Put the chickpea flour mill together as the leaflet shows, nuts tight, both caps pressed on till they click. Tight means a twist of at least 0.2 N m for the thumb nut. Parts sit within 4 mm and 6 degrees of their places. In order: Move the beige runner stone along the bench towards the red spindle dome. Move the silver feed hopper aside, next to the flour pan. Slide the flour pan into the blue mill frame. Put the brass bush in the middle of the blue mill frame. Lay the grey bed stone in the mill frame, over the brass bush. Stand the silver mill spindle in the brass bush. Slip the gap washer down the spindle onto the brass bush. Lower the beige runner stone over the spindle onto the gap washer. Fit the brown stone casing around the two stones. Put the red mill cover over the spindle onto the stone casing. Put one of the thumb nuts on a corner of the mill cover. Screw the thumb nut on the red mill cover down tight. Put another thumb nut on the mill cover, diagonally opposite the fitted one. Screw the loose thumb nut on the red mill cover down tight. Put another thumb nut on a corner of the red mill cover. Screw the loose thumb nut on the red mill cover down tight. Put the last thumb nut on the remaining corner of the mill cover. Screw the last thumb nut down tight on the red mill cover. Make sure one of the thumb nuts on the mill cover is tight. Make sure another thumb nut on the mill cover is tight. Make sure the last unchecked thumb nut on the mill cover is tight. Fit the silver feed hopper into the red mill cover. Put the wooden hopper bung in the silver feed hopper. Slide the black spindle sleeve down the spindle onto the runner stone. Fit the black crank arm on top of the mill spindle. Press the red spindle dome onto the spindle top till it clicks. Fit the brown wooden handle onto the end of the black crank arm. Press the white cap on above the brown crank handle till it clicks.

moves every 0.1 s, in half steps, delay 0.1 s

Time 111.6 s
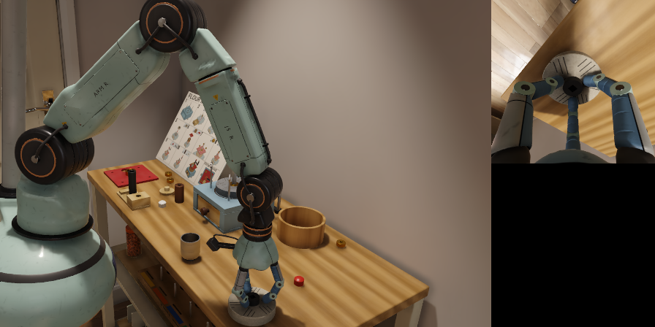C521 R510653445500600500563500578036t500476646i523513647m476514646e466518463

Rt500499500i496498500m503498500
Rt500499500i496498500m503498501
Ri499500500m503498501
Rm504498500
Rt500502499i498499499m502499499
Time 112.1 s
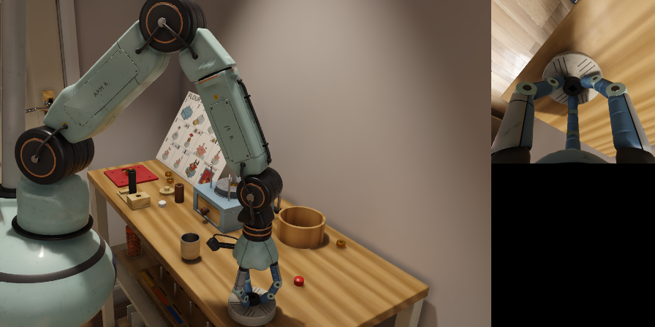C521 R510653445500600500563500578030t500476647i519511647m481511647e466518463

Rt500511495i486492493m512493493
Rt500520491i475486485m523487486
Rt500521490i473484483m525485484
Rt500517492i478487487m521488488
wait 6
R500480500
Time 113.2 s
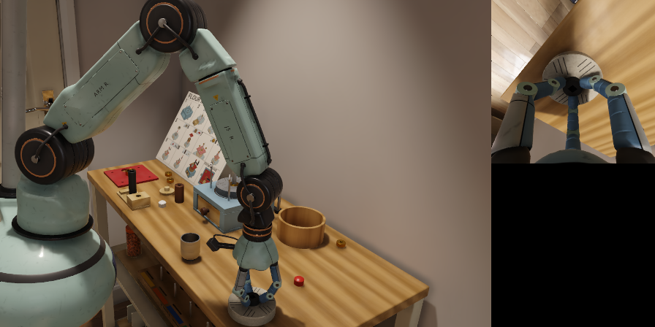C521 R510653445500600500563500578025t500478646i517510646m482510646e466518463

R500458500
R500424500t500519491i476486485m523486486
R500392500t500521489i473484482m526485483
R501372498t500523488i471483480m529484481
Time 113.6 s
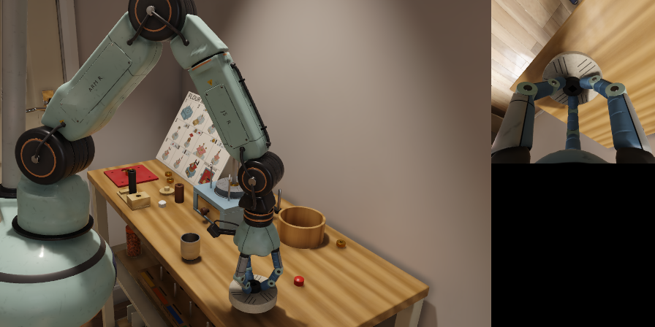C521 R510645445500600500563500578025t500478646i517510646m482510646e461513464

R501368498
R502368501
R500366503m528484481
R500370510
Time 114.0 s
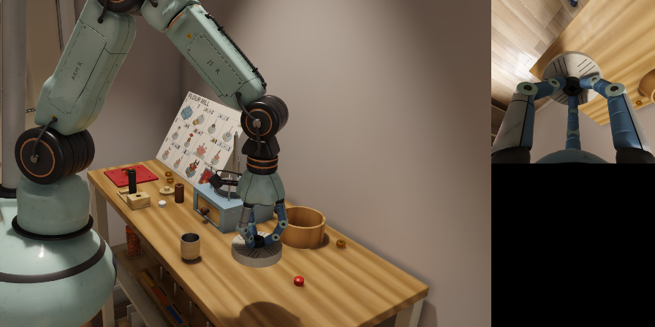C521 R510614445501600500563500578025t500479646i517510646m482510646e445502469

R503372522
R502384550500498500500
R503398575502496501500
R501426600500496503500
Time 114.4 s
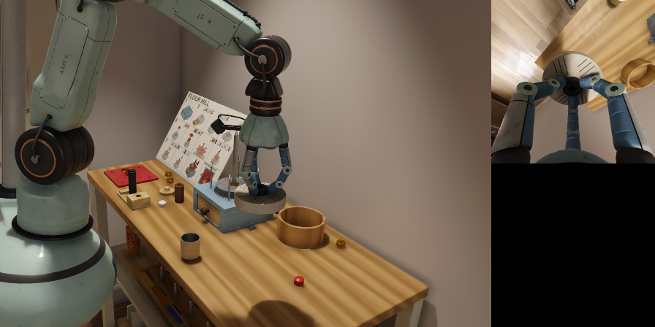C521 R510591451501600500563500578025t500479646i517510646m482510646e432497473

R504452616500494500500
R503476626500494500500
R504488629502494501500
R504496632503494500500
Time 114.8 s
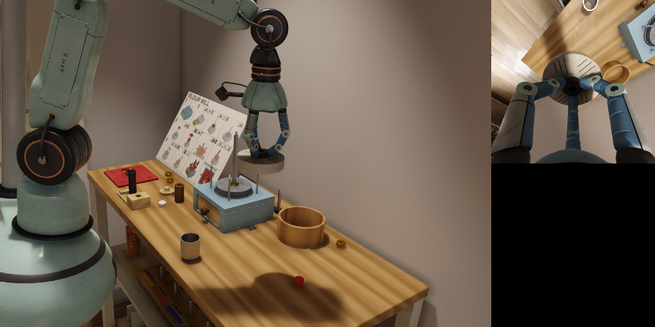C521 R511580478500600499559501581025t500479646i517510646m482510646e427495478

R504498629503494500500
R501498630503494500500
R501498632502494501500
R503498631502494501500
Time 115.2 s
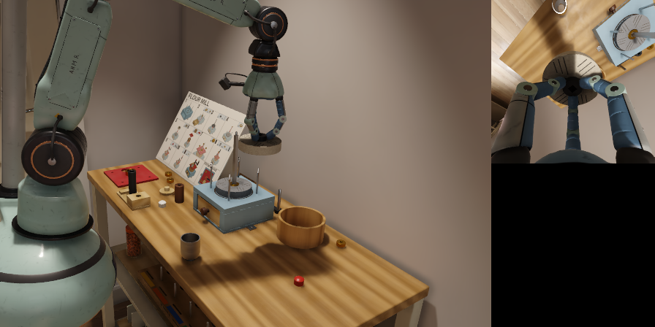C521 R512580502500600499556501583025t500479646i517510646m482510646e430497483

R504498632503494500500
R503498631503494500500
R501498630503494500500
R503498624503494500500
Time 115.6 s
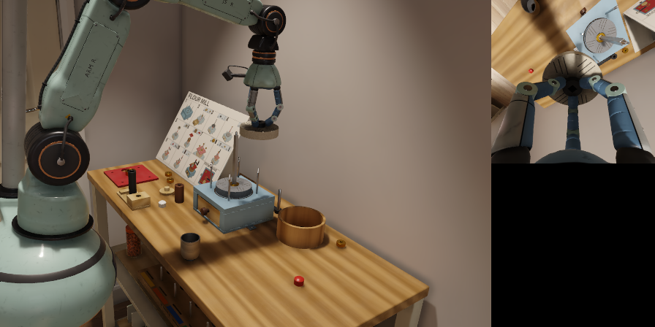C521 R513580530500600499552501585025t500479646i517510646m482510646e437501492

R503500614
R500510578503496500500
R500518543
R500512513
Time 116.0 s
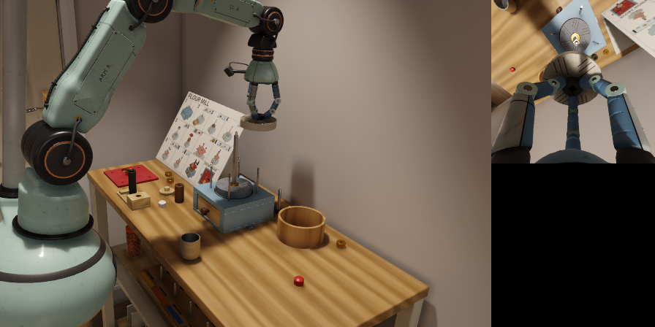C521 R513581554500600500549501587025t500479646i517510646m482510646e444507502

hold
R500498500500500500500
hold
hold
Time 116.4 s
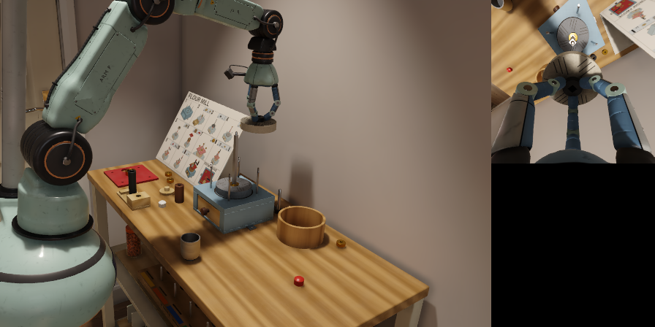C521 R513583555500600500549500587025t500479646i517510646m482510646e445508503

hold
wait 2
R481496498
R461496498
R444494497
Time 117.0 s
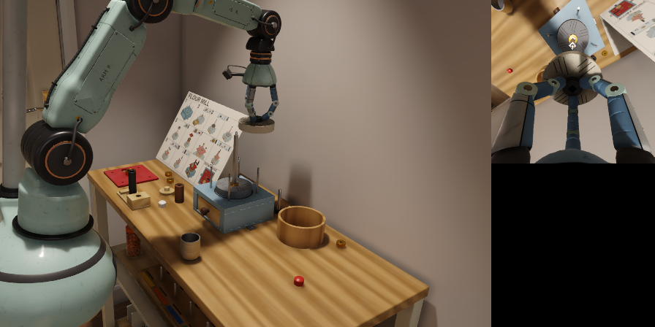C521 R511583555500600500549500587025t500479646i517510646m482510646e444507503

R438496498498500499500
R448502498
R464506497499500502500
R481504498
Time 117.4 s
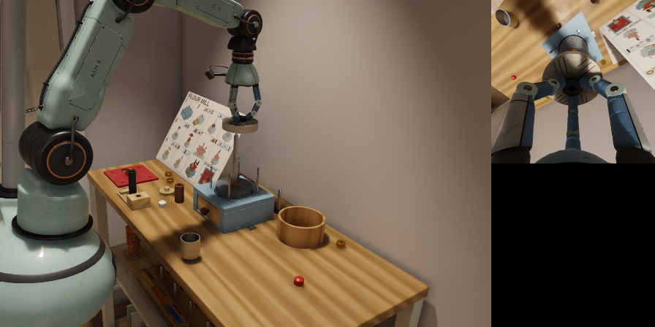C521 R499584555501600499549500587025t500479646i517510646m482510646e436503500

hold
hold
R500498500
R500500500
R500504500
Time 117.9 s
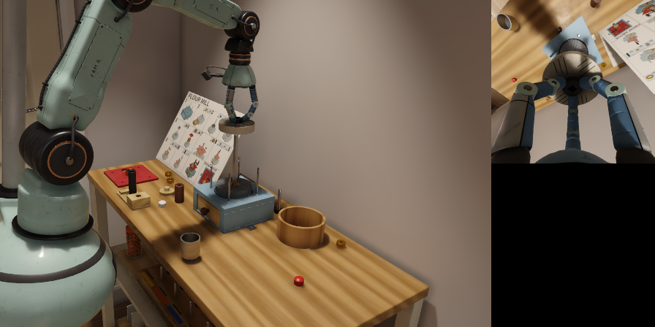C521 R498585555500600499549501587025t500479646i517510646m482510646e435502499

R498506499
R498506499
R500506500
R500506500
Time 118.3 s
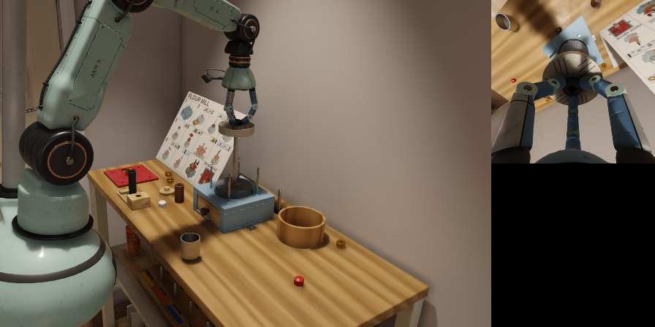C521 R498586555500600499549501587025t500479646i517510646m482510646e435502499

R500506500
R500506500
R498506499
R498506499
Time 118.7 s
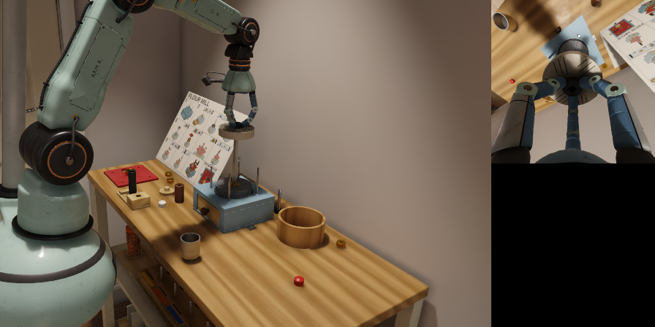C521 R498589555500600499549501587025t500479646i517510646m482510646e436503500

R500508500
R500508500
R500506500
R500504500
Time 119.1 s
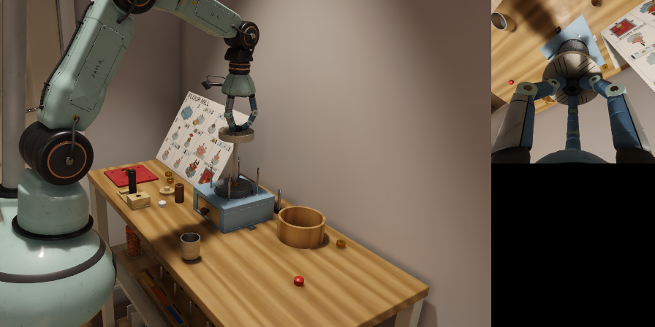C521 R498591555500600499549501587025t500479646i517510646m482510646e436503500

hold
hold
R498496499
hold
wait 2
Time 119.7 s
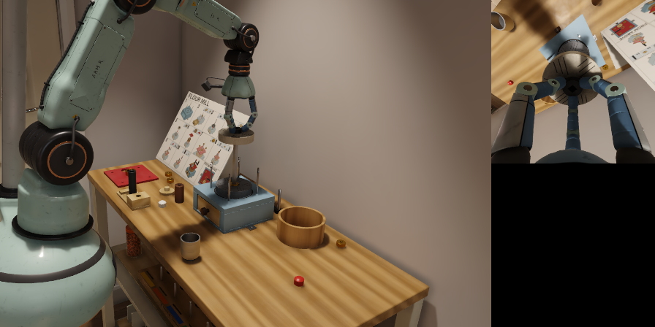C521 R498592555500600499549501587025t500479646i517510646m482510646e436503500

R500510500500502500500
R500526500500504500500
R500540500500508500500
R500546500500510500500
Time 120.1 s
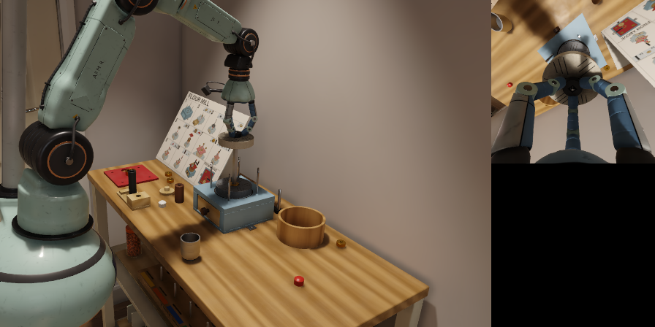C521 R498596555500600499551501586025t500479646i517510646m482510646e437504501

R500550500500510500500
R498552499500510500500
R497550500500510500500
R499548502500508500500
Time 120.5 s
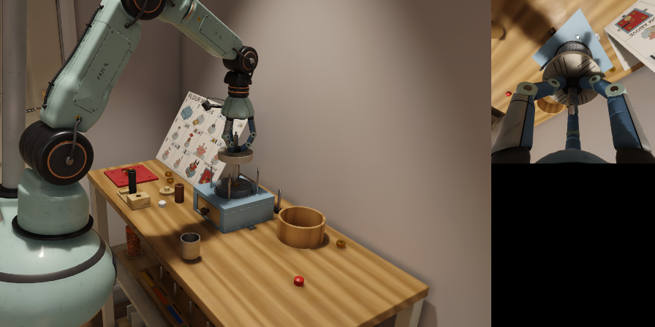C521 R498607555499600499557501582025t500479646i517510646m482510646e440506504

R500542500500508500500
R500532500501506498500
R498516499
R498502499500502500500
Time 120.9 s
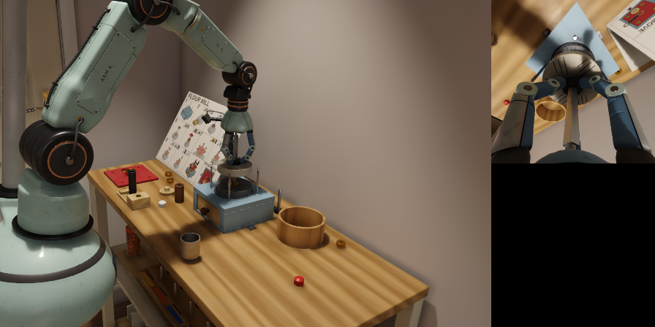C521 R498617555500600499561501579025t500479646i517510646m482510646e443509506

hold
hold
R500498500t500518491i478486486m522487487
Rt500506498i492495497m508495497
Rt500499500i501501500m499500500
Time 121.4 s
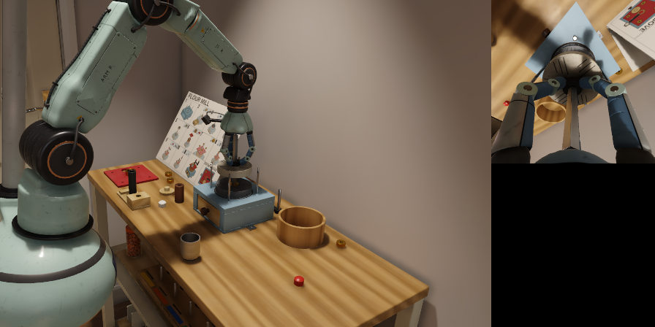C521 R498618555500600499562501578025t500478646i517510646m482510646e443509507

Rt500497500i502502500m498501500
Rt500496499i504502499m496502499
Rt500496500i506503500m495503500
hold
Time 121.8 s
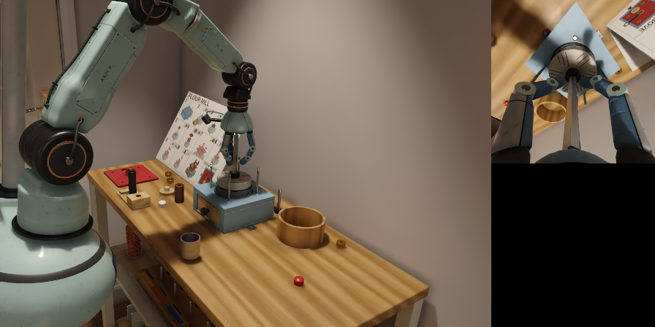C521 R498617555500600499562501578030t500475646i519511646m480511646e443509506

Rt500499501
hold
Rt500499500
Rm499501500
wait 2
R500484500
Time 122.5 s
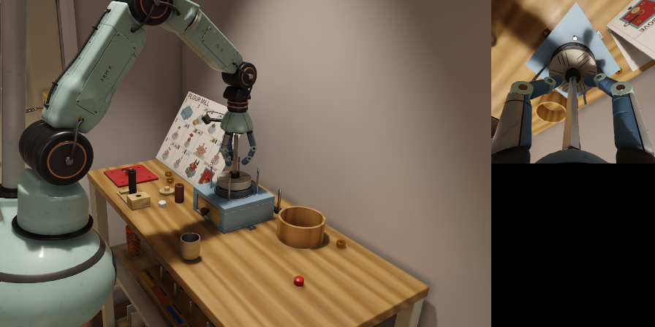C521 R498617555500600499562501578039t500472646i524514646m476514646e443509507

R500462500t500505499i494497498m506497498
R500432500t500502500i499499500m502499500
R500404500t500505499i493496498m507496498
R500386500t500499501i502501501m498501501
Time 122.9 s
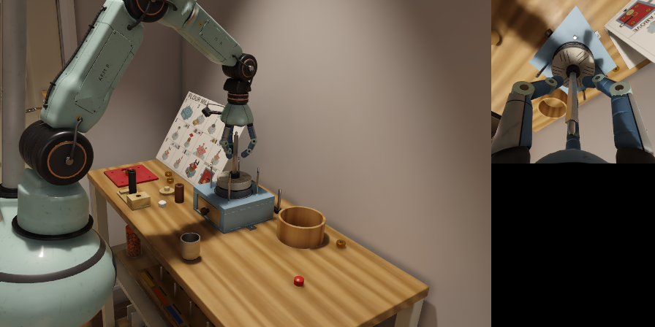C521 R498609555500600499562501578033t500475646i521512645m479512645e441506504

R506390492i502501501m498501501
R533434467
R560486438
R577524423500502500500
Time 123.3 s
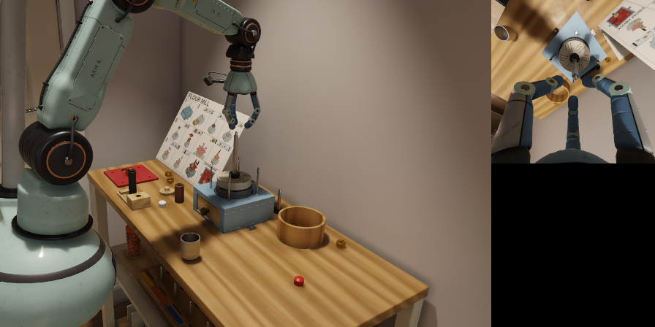C521 R499589554500600499562500578034t500475647i522512646m478513646e436503499

R581542418
R579550417
R581552418
R581550418501502498500
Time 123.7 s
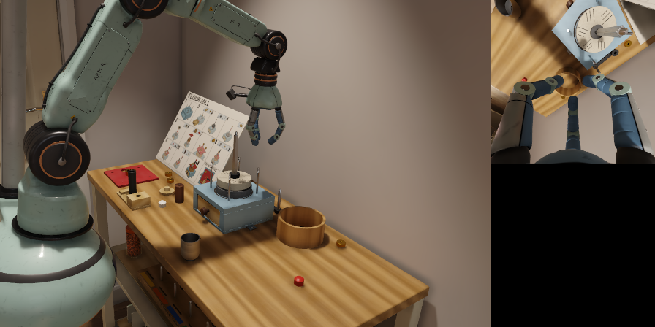C521 R517596535499600500563501578035t500474647i522513646m478513646e445506496

R578554419
R567566430
R552584446
R529598472
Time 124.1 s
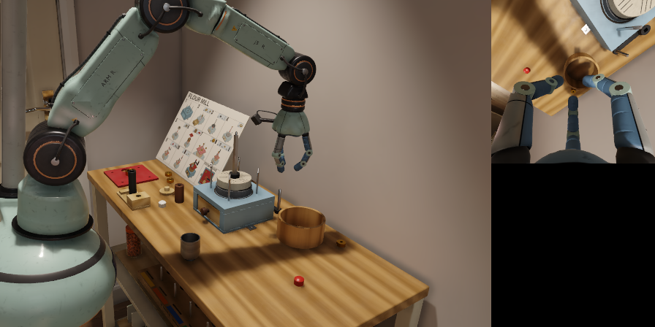C521 R533608517499600501563500577035t500474647i522513646m477513646e457513493

R509602492
R499578502
R499550502
R499522502
